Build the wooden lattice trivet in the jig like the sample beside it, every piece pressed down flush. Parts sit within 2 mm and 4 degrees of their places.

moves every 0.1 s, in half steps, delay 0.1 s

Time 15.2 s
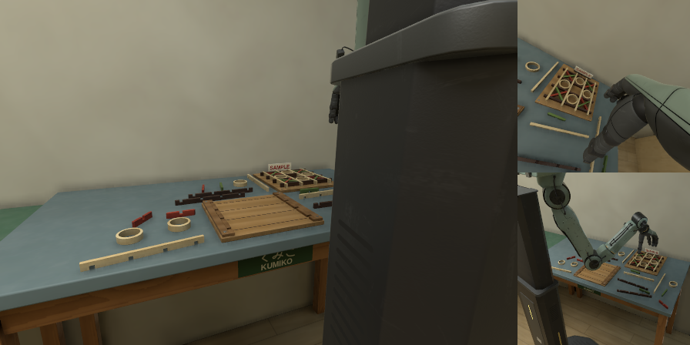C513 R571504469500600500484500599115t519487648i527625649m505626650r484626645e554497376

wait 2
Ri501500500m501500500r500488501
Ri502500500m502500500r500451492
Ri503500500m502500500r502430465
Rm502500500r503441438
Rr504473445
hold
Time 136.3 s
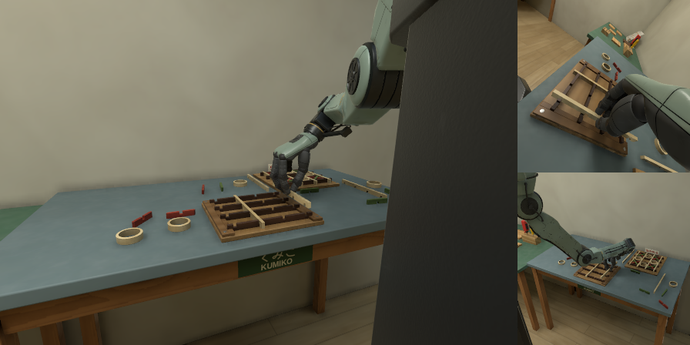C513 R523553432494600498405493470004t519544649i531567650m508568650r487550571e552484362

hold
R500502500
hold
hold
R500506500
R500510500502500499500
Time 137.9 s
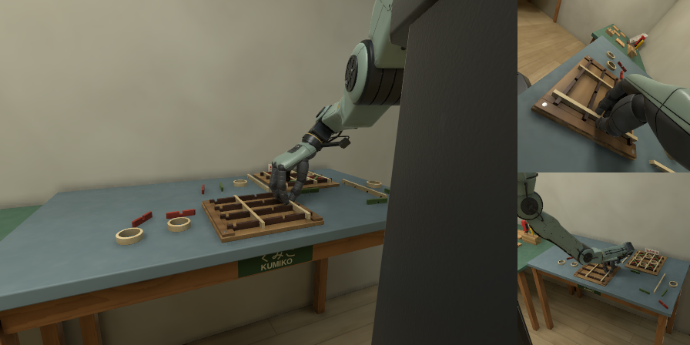C513 R523559431493600498405493469004t519544649i531567650m508568650r487550571e552483364

Rt500505499i499496499m500497499
R500502500t500502499i500499500m500499500
Rt500500499i500501500m500501500
Rt500499500
R500500500t500499500i500501500m500501500
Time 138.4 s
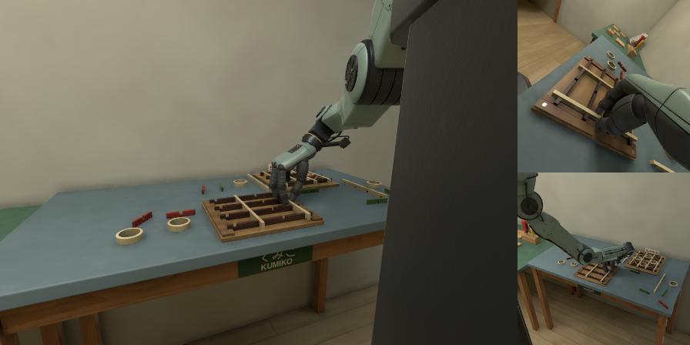C513 R523559431493600498405493469005t519544649i531568651m508569651r487550571e552483364

Rt500498500m500501500
R500498500t500496500i500503500m500503500
Rt500492499i500507499m500506499r500499502
Rt501494499m500504499r500498505
Rt501498500i500504500r500499506
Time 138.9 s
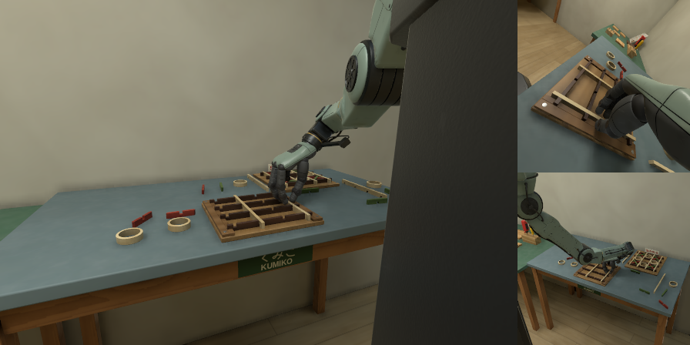C513 R523559431493600498405493468013t519540649i531571650m508573650r487550572e552483363

Rr500499505
R500498500499500498500r500500503
R499492498501500492500r500500502
R494484499504500486500
R489484496r500500501
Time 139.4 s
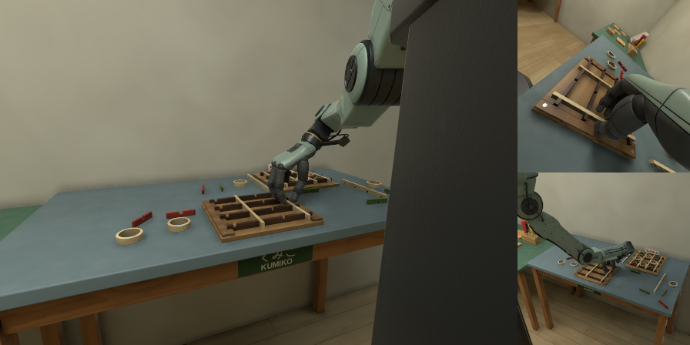C513 R523558431496600498405496469018t520538649i531575650m508575650r487549579e551484363

R484490493
R481498492
R481502492
R488508494
R496512498
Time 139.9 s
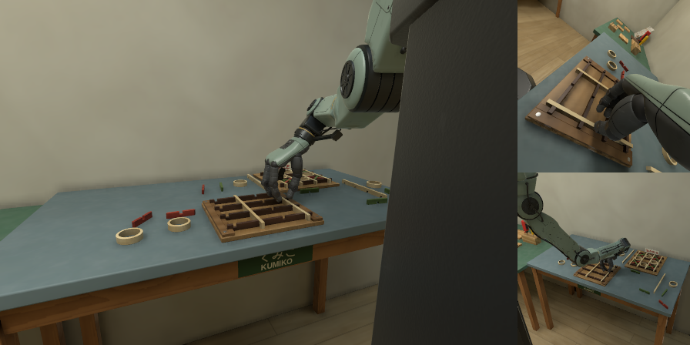C513 R519556429500600500405500468018t520538649i531575650m508575650r487549580e548486359

hold
R500504500
hold
Rt499499500
R500502500t499498500i500501499m500501500
R500494500500500500500t499497500
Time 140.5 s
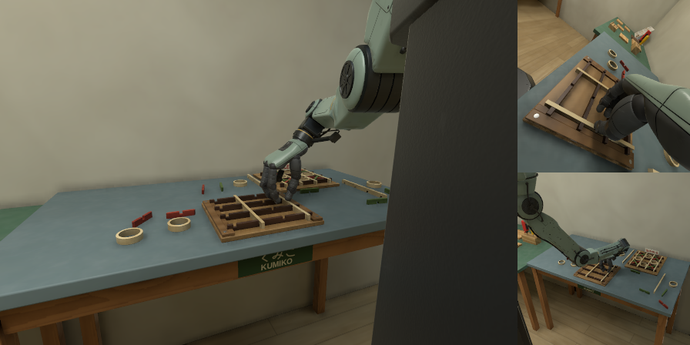C513 R518557429500600500405500468018t520538649i531575650m508575650r487549580e548486359

R500484500i500501500
R500470500t500499500
R500462500
R500460500t500501500
R500466500
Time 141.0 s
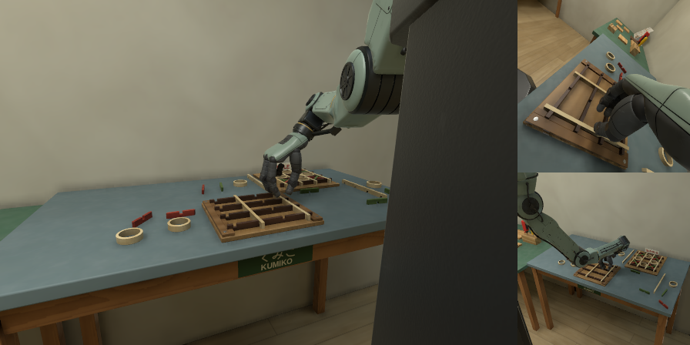C513 R518552429500600500405500468022t519535649i531576650m508576650r487549580e548487358

R500480500
hold
hold
hold
B506500500
B516500500
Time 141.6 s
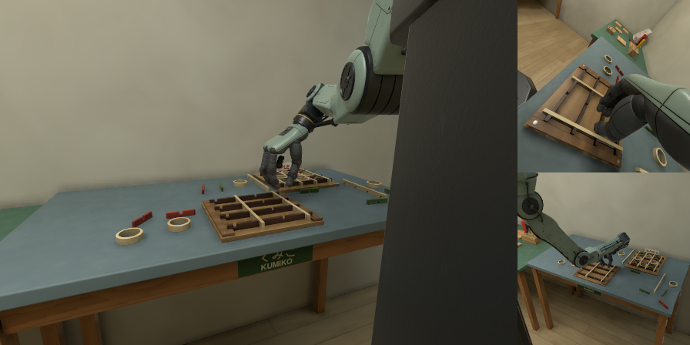C513 R518547429500600500405500469021t519536649i531576650m508576650r487549580e548487358

B528500500
B538500500
B546500500
B551500501
B555500501
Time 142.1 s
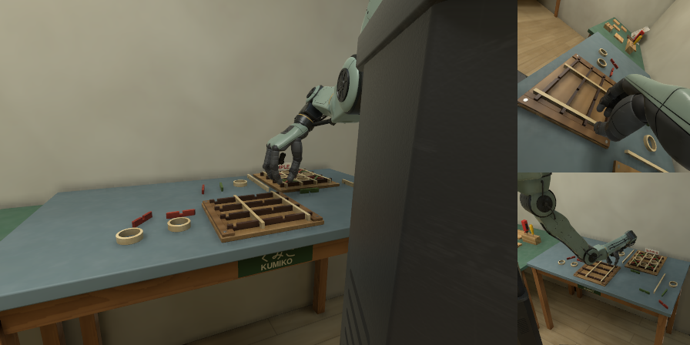C513 R521547445500600500405500469021t519536649i531576650m508576650r487549580e551487374

B557500500
B556500500
B552500500
B546500500
B538500500
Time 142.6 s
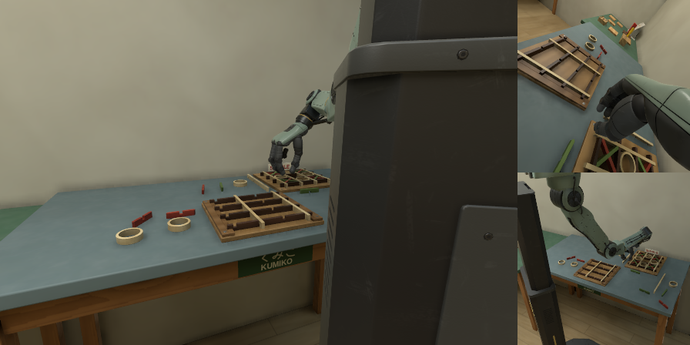C513 R527547475500600500405500468021t519536649i531576650m508576650r487549580e557487404

B528500501
B517500501
hold
hold
B500500500
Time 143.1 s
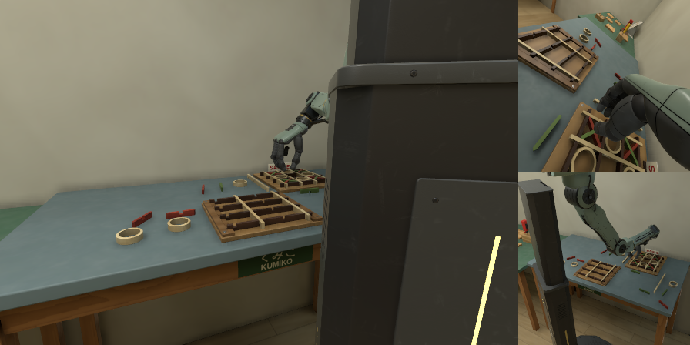C513 R529547489500600500405500468021t519536649i531576650m508576650r487549580e559487417

R506498498
R520502502
R547504498
R573502492
R598502488500498500500
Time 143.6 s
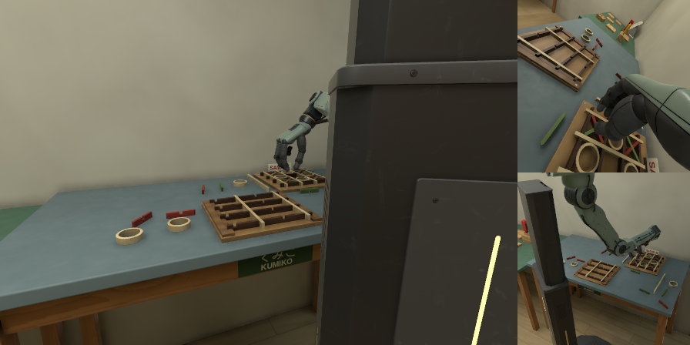C513 R534547488500600500405500468021t519536649i531576650m508576650r487549580e561487417

R615502487
R624504488
R626504488
R625504487
R624504488500498497500
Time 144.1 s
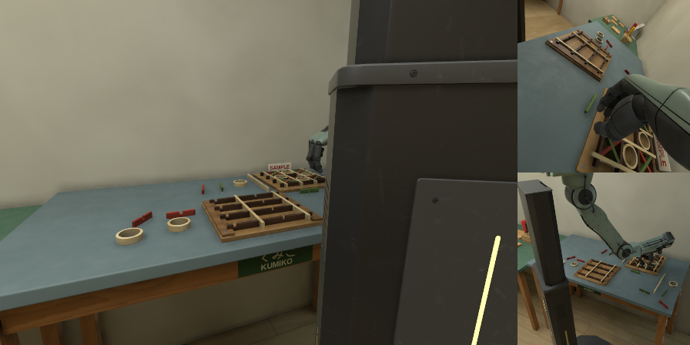C513 R565548485499600500405499467021t519536649i531576650m508576650r487549580e573487416

R618514487
R608524490
R582532493
R553534496
R526530497500498497500
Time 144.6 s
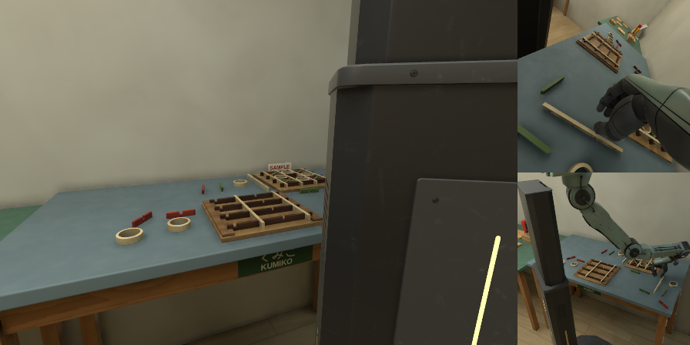C513 R595553482499600500406499467021t519536649i531576650m508576650r487549580e587480421

R507520499
R501510502
R498504501500500500500
R500500500
hold
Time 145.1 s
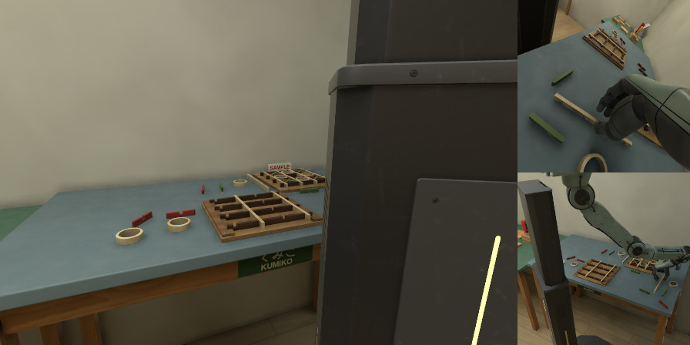C513 R598558482500600500406500466021t519536649i531576650m508576650r487549580e590478423

R500502500t500501500i500498500m500498500
R498512501t500505500i500494500m500495500
R498522501
R500524500t500504500i500494500m500495500
R501518502t500504500i500494500m500495500
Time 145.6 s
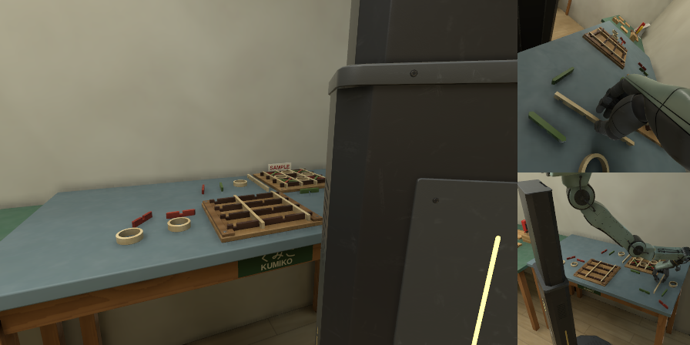C513 R598561482500600500406500466013t520540649i531572650m508572650r487549580e590477424

Rt500504500i500494500m500495500
Rt500504500i500494500m500495500
Rt500499500i499499499m500498500
Rt500504499i499497499m500499499r500500499
Rt500507498m499499499r500500496
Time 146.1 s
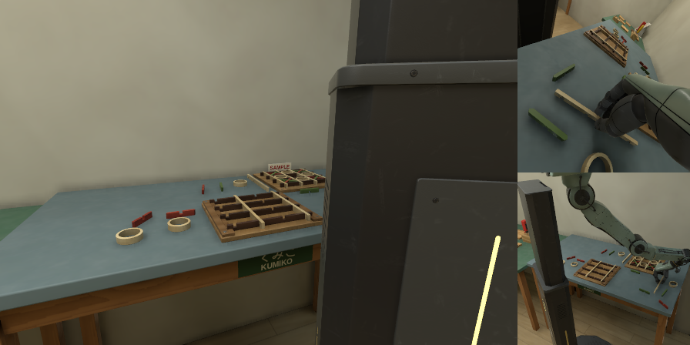C513 R598563482500600500406500466005t520542649i531566651m509566650r487549580e591475425

Rt501508498i499496499m499498499
Rr500500496
Rr500500497
Rr500500497
R500490500
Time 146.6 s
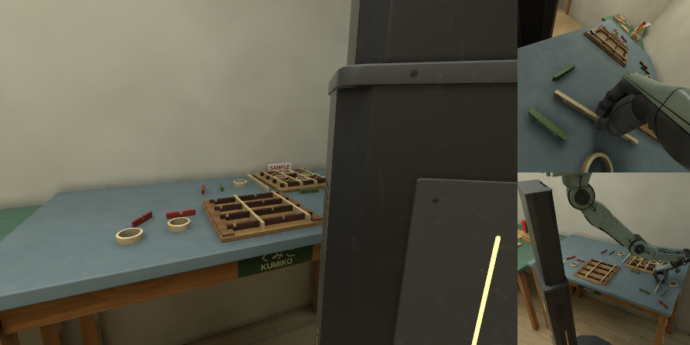C513 R598563482500600500406500466004t519543649i531566651m508567650r487549574e591475425

R499480498r500501498
R492468499
R482458499
R458456495
R433460493500500500500
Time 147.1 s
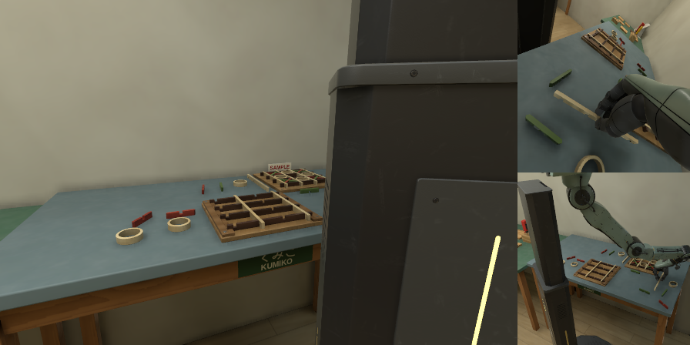C513 R596556482500600501406500466004t519543649i531566651m508567650r487550572e588479421

R409474486
R393486481500500500500
R386496473
R390500468500500500500
R395502462
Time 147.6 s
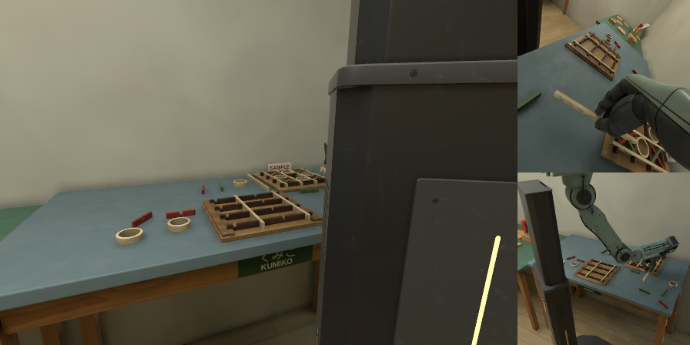C513 R572550478501600501406502466004t519543649i531566651m508567650r487550572e574490410

R398500459
R402500455500498500500
R406502450
R411502446
R415500442
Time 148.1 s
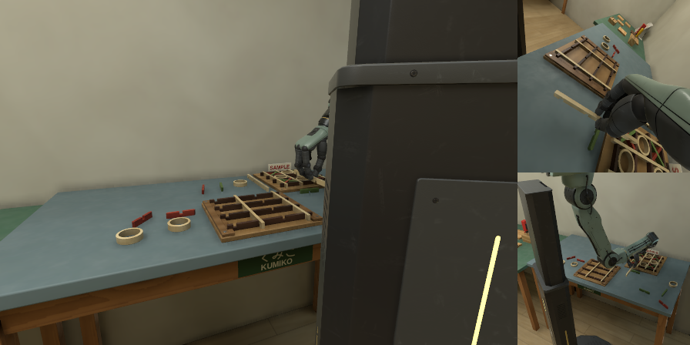C513 R544550465503600502406503465004t519543649i531566651m508567650r487550572e563498395

R423500439
R429502437
R432502434500500500500t500506499m500497499
R435500432
R442500428
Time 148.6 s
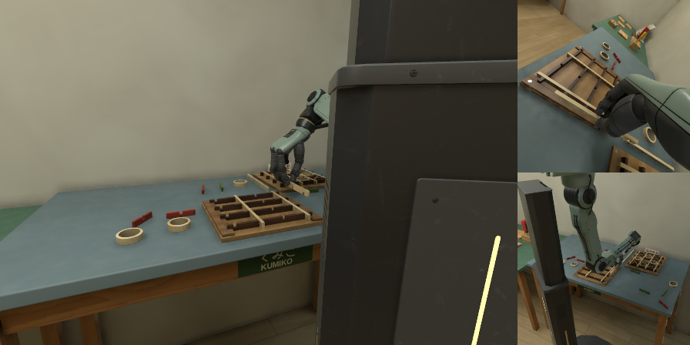C513 R523550448504600502406504465004t519543649i531566651m508567650r487550572e559502378

R447502427
R454502430501498502500
R463504435
R476512450
R485518468
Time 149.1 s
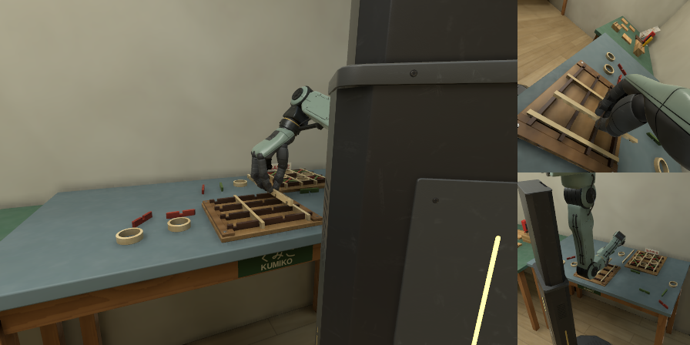C513 R510550428504600503407505464004t519543649i531565651m508567650r487550572e560503362

R492516483
R498512494
R502508499
R500502500
hold
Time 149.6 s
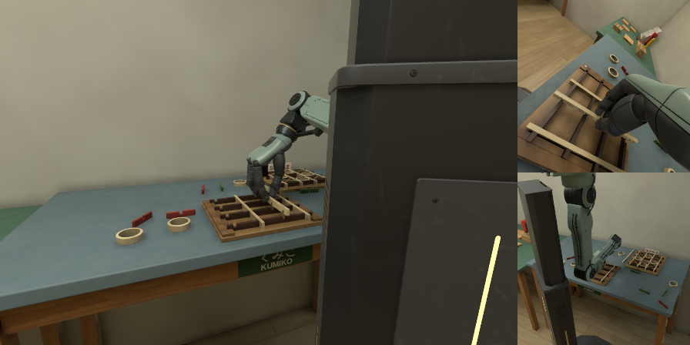C513 R508554424503600502407504464004t519543649i531565651m508567650r487550572e562503358

hold
R498506501502502493500
R497512500506506488500
R497512500
R499512498
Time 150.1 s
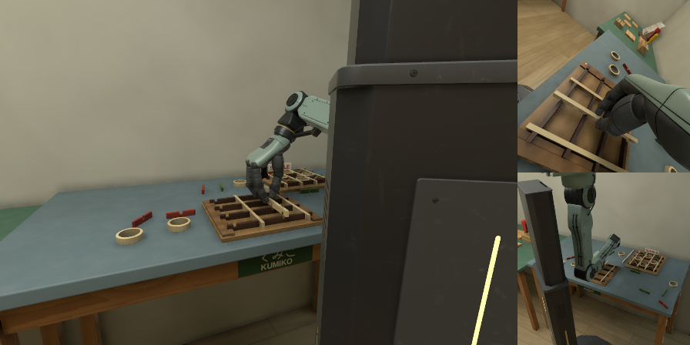C513 R507555424508600504406509467004t519543649i531565651m508567650r487550572e562503358

R501512502
R501512502
R500510500
R500510500
R500508500
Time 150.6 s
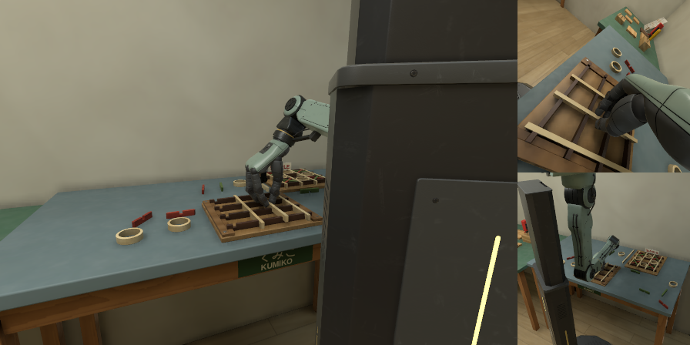C513 R507558424509600505406510467004t519543649i531565650m508566650r487550572e562503357

R500506500
R500504500
hold
hold
Rt501505498i500498499m500498499
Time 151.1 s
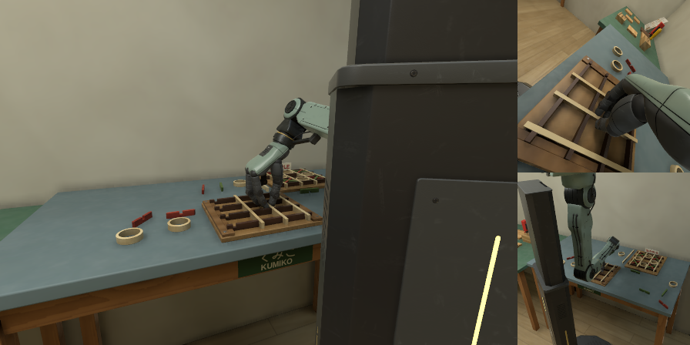C513 R507560424509600505406510467004t519542649i531565650m508566650r487550572e562503357

R500502500t500502500i500499500m500499500
R500500500t500499500i500501500m500501500
hold
R500498500t500499500i500501500m500501500
Rt500499500i500501500m500501500
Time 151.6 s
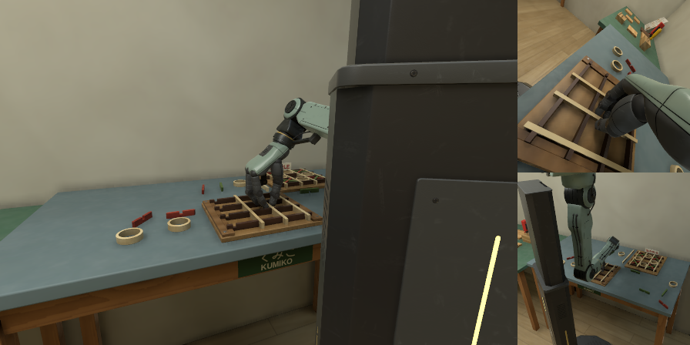C513 R507560424509600505406510467007t519541650i531566651m508568650r487550572e562503357

Rt500497500i500503500m500503500
Rt500495500i500508500m500506500r500499502
Rm500506500r500499505
Rt501499499r500499506
Rr500500505
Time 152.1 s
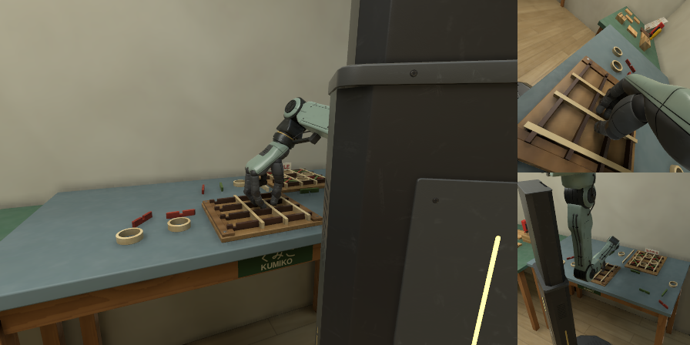C513 R507560424509600505406510467018t519536650i531574651m508574650r487549575e562503357

R500498500t501502499i500499499m500499499r500500503
R500488500t500502500r500500502
R500476500m500499500
R500460500
R501444502
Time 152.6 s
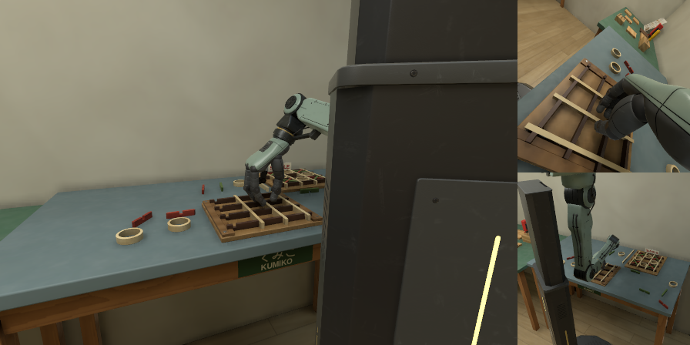C513 R507556424509600505406510467015t519539649i531573650m508573650r487548579e562503357

R500434513
R497432531
R495434561498498501500
R492442589497498503500
R491458610497500503500
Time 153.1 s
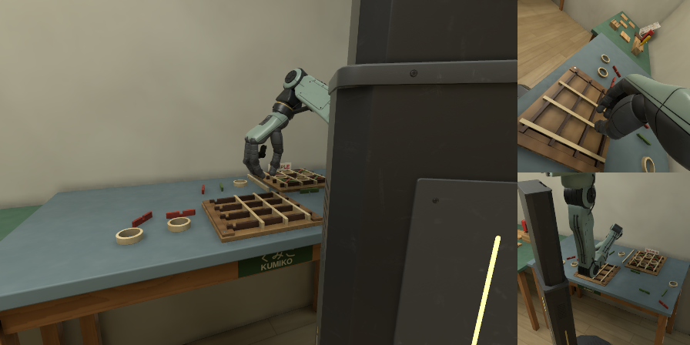C513 R507538434507600505406509466015t519539649i531573650m508573650r487548579e559503366

R492476622497500503500
R493488626498500504500
R491496623498498504500
R490498618500498503500
R491500613501500504500
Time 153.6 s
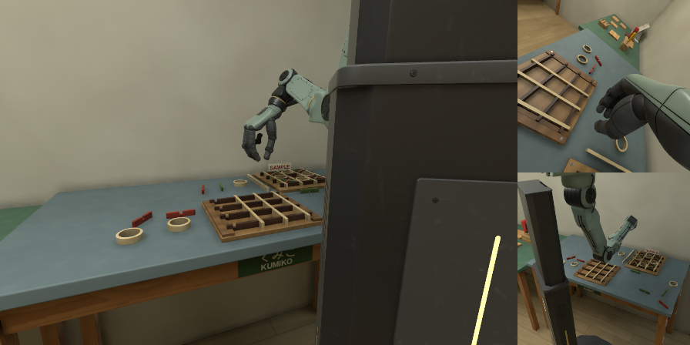C513 R503533467504600501406504465015t519539649i531573650m508573650r487548579e550496398

R493500603
R494500595501500502500
R493500587501500502500
R494502579501500504500
R494502569
